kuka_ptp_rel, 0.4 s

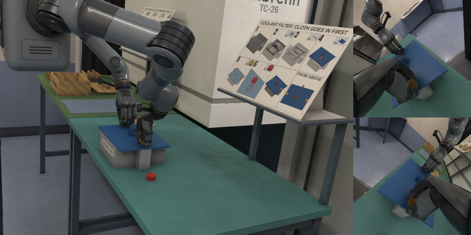R joints 62 59 -97 119 77 -26 -20, 406 -46 904, -1 -1 -100, 0 100 -1, 19, tips 17 29 123, 25 62 124, 6 66 125, -14 59 121. L joints 54 78 -88 119 106 -31 -60, 409 191 902, 1 0 -100, -1 100 0, 20, tips 17 -28 123, 25 -65 124, 6 -65 125, -14 -61 121. Torso joints 789. Base. Camera -104 -1200 1366, 46 84 -28, 89 -45 10

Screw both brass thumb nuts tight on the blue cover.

R: PTP_REL {A1 -25.33, A2 -0.34, A3 16.54, A4 4.55, A5 -45.90, A6 -11.97, A7 48.04}
R: GRIP(4.4)
L: PTP_REL {A1 0.90, A2 -8.36, A3 5.32, A4 -9.54, A5 7.53, A6 -23.21, A7 -27.66}
L: GRIP(5.3)
SET_torso({t1 -1.1})
SET_base({forward 0.1, left 0.0, turn_left 0.05})
